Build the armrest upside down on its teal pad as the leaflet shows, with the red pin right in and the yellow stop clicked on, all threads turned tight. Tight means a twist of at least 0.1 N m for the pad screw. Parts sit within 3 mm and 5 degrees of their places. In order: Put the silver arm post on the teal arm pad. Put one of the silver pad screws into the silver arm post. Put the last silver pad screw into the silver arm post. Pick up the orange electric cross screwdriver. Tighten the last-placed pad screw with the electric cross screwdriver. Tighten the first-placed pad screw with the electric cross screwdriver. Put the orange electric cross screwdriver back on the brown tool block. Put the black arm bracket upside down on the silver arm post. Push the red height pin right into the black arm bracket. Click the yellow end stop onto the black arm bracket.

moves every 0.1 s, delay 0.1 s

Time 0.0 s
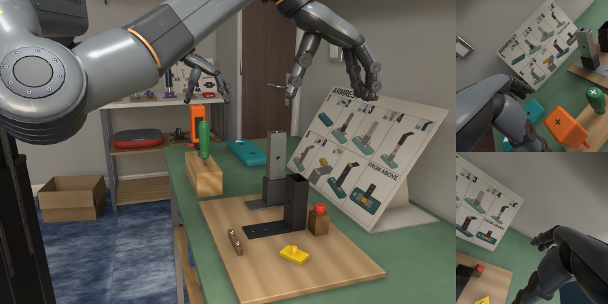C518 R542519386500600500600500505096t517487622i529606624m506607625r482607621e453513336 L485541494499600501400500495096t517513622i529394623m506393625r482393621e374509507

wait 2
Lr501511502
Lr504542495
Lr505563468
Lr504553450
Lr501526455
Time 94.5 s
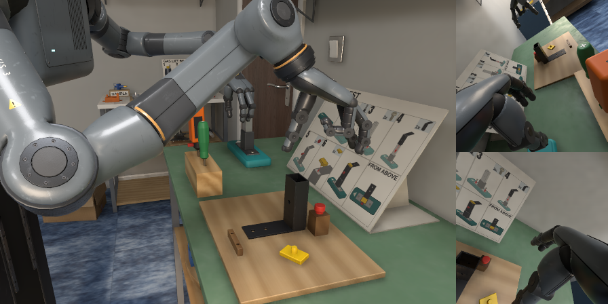C518 R542542385500600500600500505096t517487622i529606624m506607625r487539569e452535337 L507555500500600498442501581062t517492623i527414625m506415624r487460566e409501540

R497506519500495500500t500511501i499489501m500488500
R496509531500493500500t500511501i499488500m500488500
R494513540500491500500t500512500i499489500m500488500
R493518542500490500500t500502500i500499500m500499500
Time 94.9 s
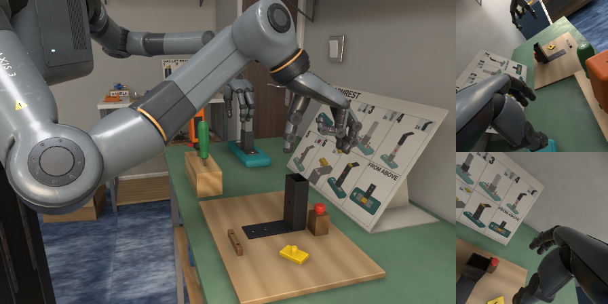C518 R540545395500600500599500513076t517500624i528592625m506593625r487540567e453536341 L507555500500600498442501581062t517492623i527414625m506415624r487460566e409501540

R493522538500490500500t500514500i500494500m500494499r500500498
R495527530500492500500t500503500i500497500m500497500r500500499
R496528521500494500500t500504500m500495500r500500501
R498522511501496500500t500506500i500496500m500495500r500500501
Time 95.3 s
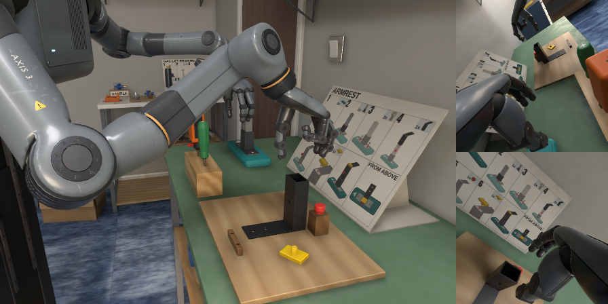C518 R537555410499600500597501526061t517509624i527586625m506587624r487540566e453538345 L507555500500600498442501581062t517492623i527414625m506415624r487460566e409501540

R499513503t500499500i500500499m500499500
R499506500i500499500
R500501500500500499500t500497500m500501500
hold
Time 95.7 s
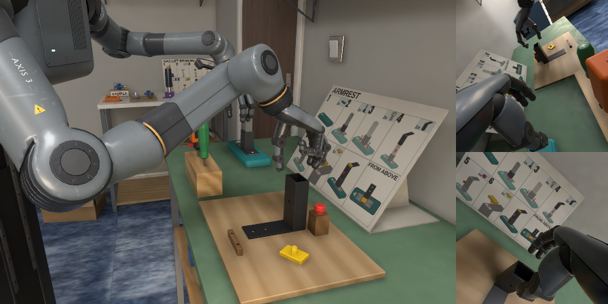C518 R537560412500600500596500528059t517509624i527585624m506585624r487540567e451538345 L507555500500600498442501581062t517492623i527414625m506415624r487460566e409501540

hold
R500508499t500503500i500496500m500496500
R500518498t500504500i500495500m500495500
R500527498
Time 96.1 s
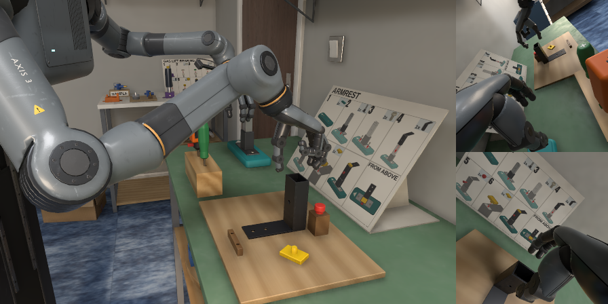C518 R537563412500600500596500528057t517510624i527583625m506584624r487540567e450539345 L507555500500600498442501581062t517492623i527414625m506415624r487460566e409501540

R500531499t500504500i500495500m500495500
R500528500i500495500m500495500
R500522500500500500500t500504500i500495500m500495500
R500512500t500504500i500495500m500495500
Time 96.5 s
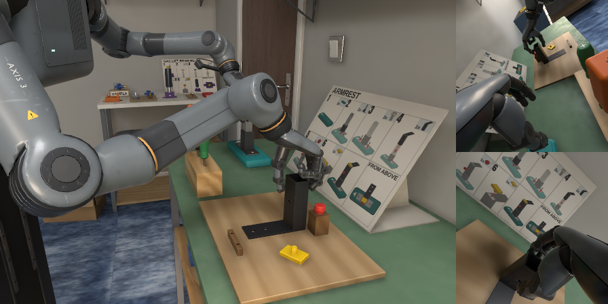C518 R537574412500600500596500528046t517514624i526577625m506577624r487540567e447540345 L507555500500600498442501581062t517492623i527414625m506415624r487460566e409501540

R499505500t500504500i499495500m500495500
Rt500504500i499495500m500495500
Rt500505500i499494500m500495500
Rt500505500i499494500m500495500
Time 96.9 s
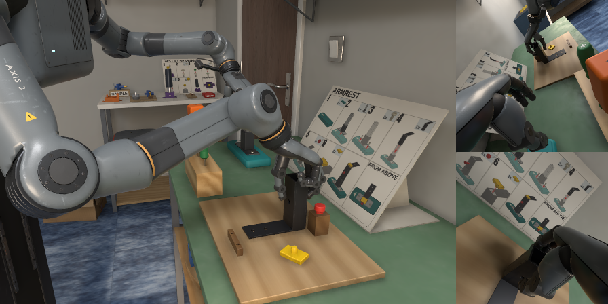C518 R537577412500600500596500528036t517518624i526571625m506571624r487540566e447541345 L507555500500600498442501581062t517492623i527414625m506415624r487460566e409501540

Rt500505500i500499500m500495500
Rt500506500m500501500
Rt500506500
Rt500508498i499494499m500496499
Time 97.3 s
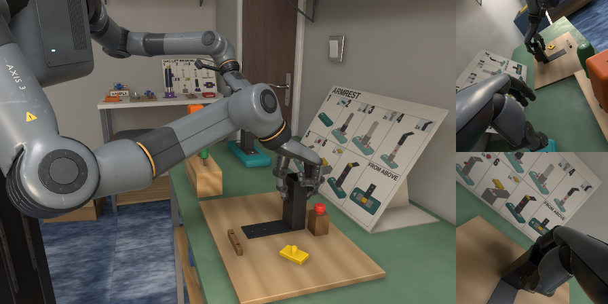C518 R537577412500600500596500528029t517523624i526569625m506569625r487540566e447541345 L507555500500600498442501581062t517492623i527414625m506415624r487460566e409501540

Rt502522493i499486496m500487496r500500498
Rt504534486i498479493m500481493r500500497
Rt503530489i499483495m500485494
R500498500t503527491i499485496m500488495r500500497 L499498499t500503500i500498500m500497501
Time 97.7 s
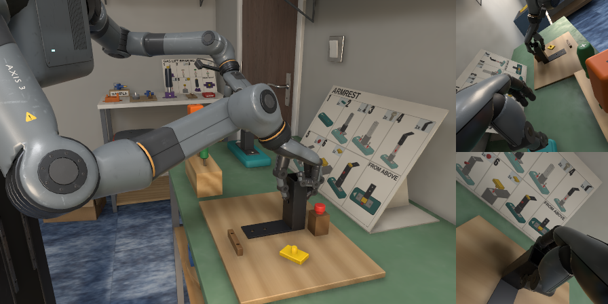C518 R537577412500600500596500529025t517526623i525567624m506567624r487540564e447541345 L507555500500600498442501581062t517492623i527414625m506415624r487460566e409501540

R500493500r500500497 L499491495500501501500t500504500i500497500m500496501
R500486501 L500481489499502501500
R500474502500500497500t503531488i499483494m500486494r500500497e505497496 L500467483499503502500i500498500m500498500
R498465503501500494500t504534486i498481494m500484494 L499457477499504503500
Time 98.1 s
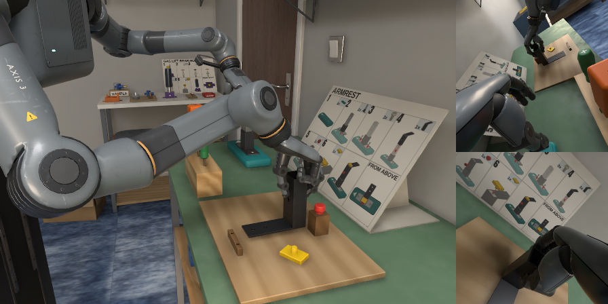C518 R537573412500600500596500529025t517525624i525567625m506567624r487540561e448540344 L507549497498600497443501582068t517496623i527411625m506411625r487460566e411498540

R496464506503500489500t505538484i498479493m500482493r500501497 L500451475498505503500
R495468509505500486500i498480493 L500450475498505504500
R495470510505500483500t505537484m500482492r500501498 L500449476498505504500
R495471511505500482500r500501498 L500450477498505503500
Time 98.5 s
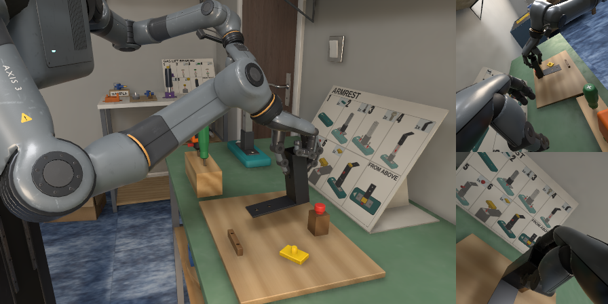C518 R536559415518598506594481528025t516526624i525567625m506567624r487541558e444542343 L507529487493600496449500586069t517496623i527411625m506410625r487460566e419493541

R494472511505499482500 L501451477498505503500
R494472511505499483500 L501450476498505504500
R494473511505500483500 L500450475498505504500
R493473512506500482500 L500451475498505504500
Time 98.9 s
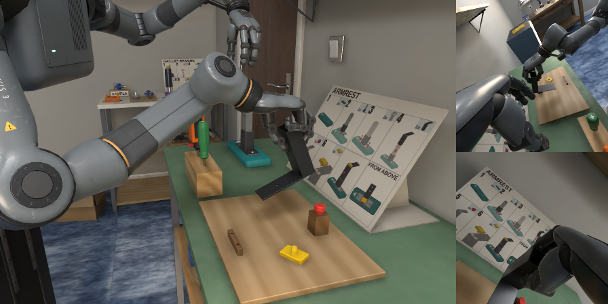C518 R535547420543589513586455526024t516526624i525567625m506567624r486542556e437544342 L508507477488599494455500589069t517496623i527411625m506410625r487460566e432489539

R492474513506500482500 L499452475499505503500
R492474513505500482500 L499452474499505503500
R493474512505500482500 L498452472498505503500
R492475512505499482500e488504507 L497454471498505504500
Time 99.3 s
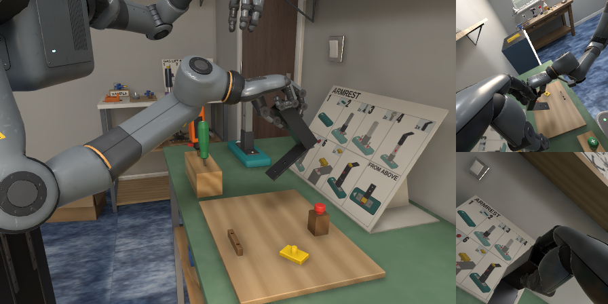C518 R533535426565574520571432521024t516526623i525567625m506567624r486542556e430547346 L508486466483598494461499592069t517496623i527411625m506410625r487460566e448483534

R491476513505499482500e489503507 L496456468498505504500
R490476514506500482500e490503508 L494459467499504503500
R489476514506500482500 L492470469499504503500
R487477515505499482500 L491484473499503502500
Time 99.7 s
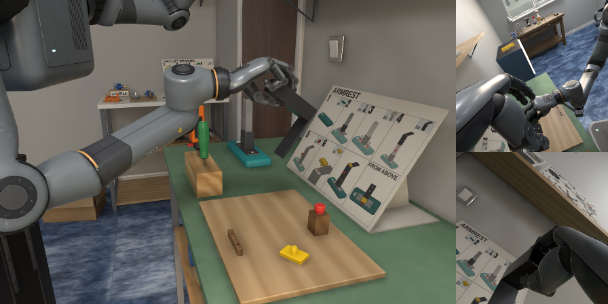C518 R530525432581552526551415514024t516526623i525567625m506567624r486542556e426548349 L506468452477597493467499594069t517496623i527411625m506410625r487460566e461475525

R486479515505499482500 L492498483
R484479515505499481500 L495506493499500500500
R482480514505499481500 L497506499
R480481514505500482500
